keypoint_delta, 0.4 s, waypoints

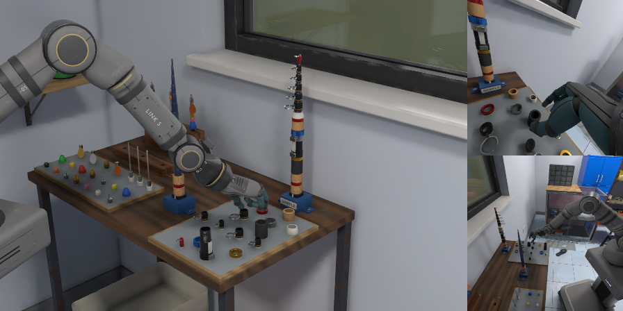R 29 656 1298, 14 87 48, 96 0 -27, 22, tips 13 15 105, 13 63 105, 6 36 62. Base. Camera 748, -1 38 92, 100 2 0

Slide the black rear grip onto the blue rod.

R517520505504501500495501502t500500500i500500500m500500500 B500500500
